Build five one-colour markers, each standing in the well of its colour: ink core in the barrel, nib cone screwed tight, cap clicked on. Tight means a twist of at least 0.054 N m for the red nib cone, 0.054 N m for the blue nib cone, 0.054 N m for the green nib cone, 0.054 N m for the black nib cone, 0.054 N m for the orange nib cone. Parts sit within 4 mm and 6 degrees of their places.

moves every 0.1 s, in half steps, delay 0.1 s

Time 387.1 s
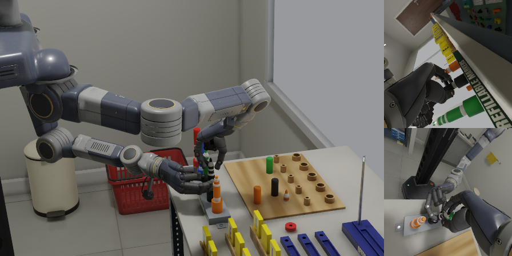C524 R510697626499600500408499540019t515530624i524564625m506564625r490540566l479539559e481639567 L508711625600506507493500600012t515468624i524441625m507440626r490457556l478459551e389708688

R498498498
hold
Re502508504
Re500524504
Re498530502
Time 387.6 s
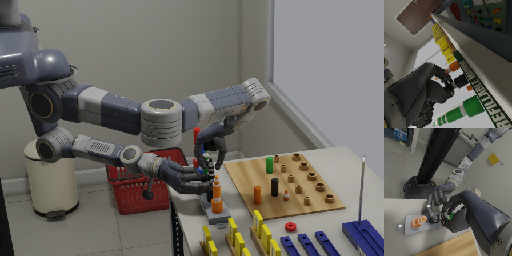C524 R510697625500600500408500540019t515530624i524564625m506564625r490540566l479539559e481640567 L508711625600506507493500600012t515468624i524441625m507440626r490457556l478459551e389708688

Rt500505500i500495500m500495500
R496500500500502500500
R498498500500506500500t500505500i500495500m501495500
R498498500500510500500t500502500i500499500m500499500
R498498500500518500500t500506498i499497499m500497498r500500499l500500499
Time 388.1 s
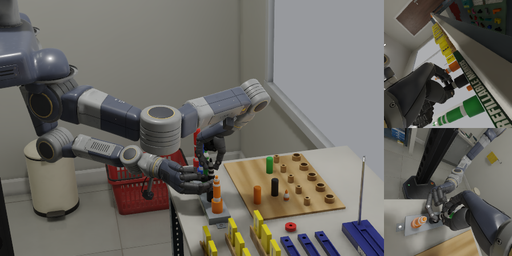C524 R510697625500600500410500543011t515534625i524559626m506560626r490540566l479539559e480644567 L508711625600506507493500600012t515468624i524441625m507440626r490457556l478459551e390708688

R498498500500528500500t501511496i499495498m500494497r500500497l500500497e487500478
R498498498500552498500t501512496i499494498m500493497l501500497
R496498496498582498500i499494498r500500497
R496498496500602500500m499493497r500500497l501501498 Lt502480493i498511496m499509496
R496498498502608500500l501501498
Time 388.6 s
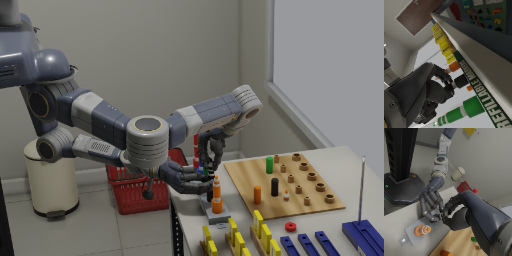C524 R510697625500600499443501582008t515536624i524558625m506559625r490540562l479539556e473646557 L508711625600506507493500600012t515468624i524441625m507440626r490457556l478459551e390708688

R494498500500608498500r500500497l500500498e426502432
R494498502500606498500l500500498e434474442
R496496502500596498500t502511496r500501497l500500498e451440455
R496498502500578498500e471404475
R496498500500566498500e490396494
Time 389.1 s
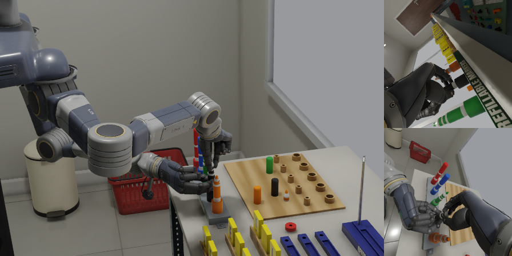C524 R509697625500600499535501593007t515536624i524558625m506558625r490541558l479540553e456642540 L508711625600505507493500600012t515468624i524441625m507440626r490457556l478459551e390708688

R496498500500562500500i498494498r499501499l500501499e498412506
R496498502502558500500t501507498i499495498m500496498r499501499e507420518
R494498502502556500500l500501499
R494498504500556500500m500496499r500501499l500501499
R496500504500558500500i499496499
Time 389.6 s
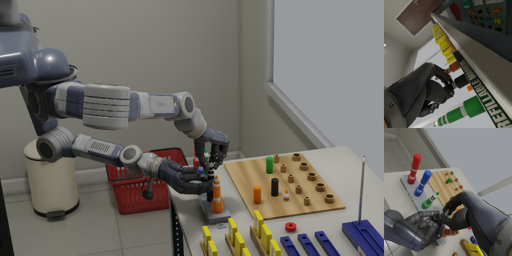C524 R509697625500600499580501560008t515536624i524558625m506559625r490542557l478541551e455619542 L508711625600506507493500600012t515467624i524441625m507440626r490457556l478459551e390708688

R498500502500570500500e537522521
R498498502500584500500
R498498506500596498500t501509497i498494498m500495497e574524562
R498498506500604498500t501511497m500494497
R500498504498608500500e579524598
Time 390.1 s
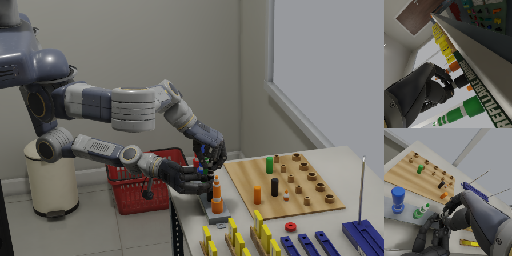C524 R509697625500600500599500487007t515536624i524558625m506558625r490542556l478542551e468624551 L508711625600506507493500600012t515468624i524441625m507440625r490457556l478459551e390708688

R500500502498610502500t501511496i499494498e567522598
R500498500498584500500e542510573
R496498500498540500500
hold
hold
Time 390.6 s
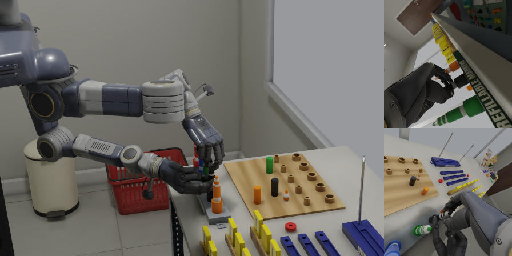C524 R509697626500600499568499427007t515536624i524558625m506558625r490542556l478542551e482629571 L508711625600506507493500600012t515468624i524441625m507440625r490457556l478459551e390708688

hold
R500498502500494500500t501506498i499497499m500497499
R500498502500486500500t500501500i500500501m500499500
R496498500500474500500t500499500i500502500m500502500
R496498500500456500500t500498500i500503500m500503500e481482469
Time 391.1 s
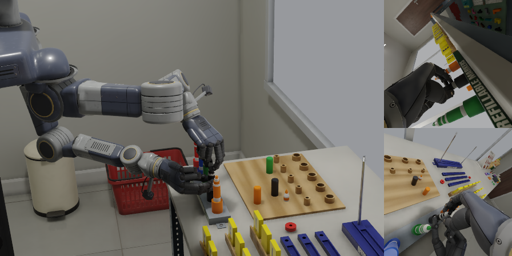C524 R510697626500600499573500432009t515535624i524559626m506559625r490542556l478542551e482628570 L508711625600506507493500600012t515467624i524441625m507440625r490457556l478459551e390708688

R496498500500430500500t500497500i500504500m500504500
R494498500502410500500i500503500e442476418
R494498498502400500500
R496498498500400500500t500499500m500501500r500498503l500499501e424478422
R498498498500414500500t500498500i500501500m500501500r500498506l500498505
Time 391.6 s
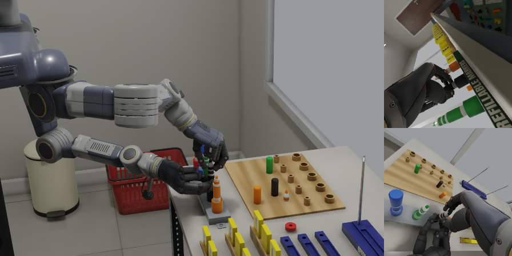C524 R509697625500600499600500502016t515532624i524563625m506563625r490542556l478542551e469623553 L508711625600506507493500600012t515468624i524441625m507440625r490457556l478459551e389708687

R498498500502428500500r500498506l500499504
R498498502502434500500r500500503l500500504e461496471
R498498500500438500500r500500502l501499504e471502477
R498498498500442500500r500500502l501499504
R500498498500446500500r500500502
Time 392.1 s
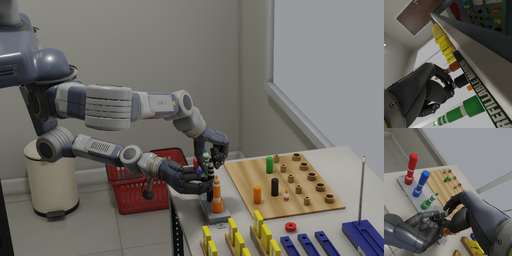C524 R509697625499600499577501564019t515530624i524564625m506564625r490540563l478539558e456619543 L508711625600506507493500600012t515468624i524441625m507440625r490457556l478459551e390708688

R500498500500444498500r500500502e491556482
R498498502500438500500r500500502
R498498500500432500500
R498498500502428500500
R498500502500416500500e541556531
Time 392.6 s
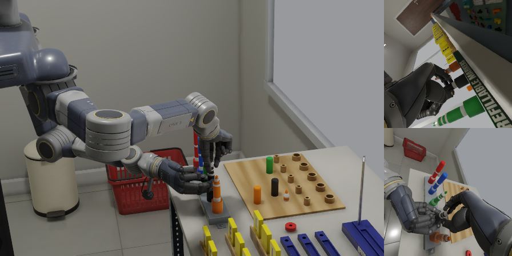C524 R510697624500600499529501596019t515530624i524564625m506564625r490540566l479539559e455633540 L508711625600506507493500600012t515468624i524441625m507440625r490457556l478459551e390708688

R500500502498402500500e559534548
R500498502500396500500
R498498504500396500500e570506572
R496500504500398500500
R496498502498408498500e558488576 Lt503480493
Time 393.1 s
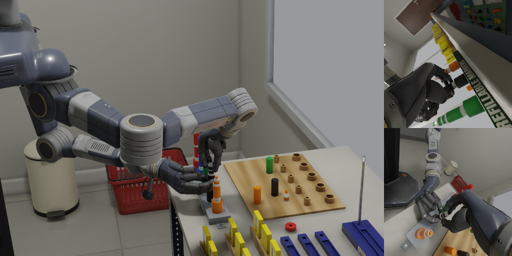C524 R510697625500600500440500580019t515530624i524564625m506564625r490540566l479539559e471643553 L508711625600506507493500600012t515468624i524441625m507440625r490457556l478459551e390708688

R496498502498444498500
hold
hold
hold
R498498500500502500500t500504500i500495500m500495500
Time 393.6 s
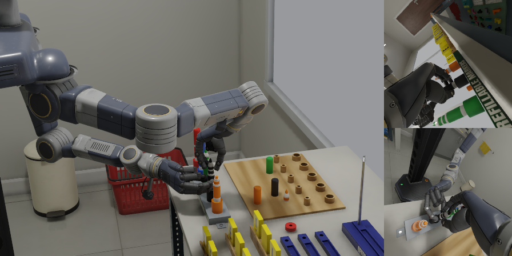C524 R510697625500600500417500555019t515530624i524564625m506564625r490540566l479539559e478641563 L508711625600506507493500600012t515468624i524441625m507440625r490457556l478459551e390708688

R500498502500504500500
R500500502500508500500i500495500m500495500
R498498500500514500500t500503501i500498500m501500500
R498498498500524500500t500503501i500500499
R498498498500538500500t500500499i500498499m500498499e479504471
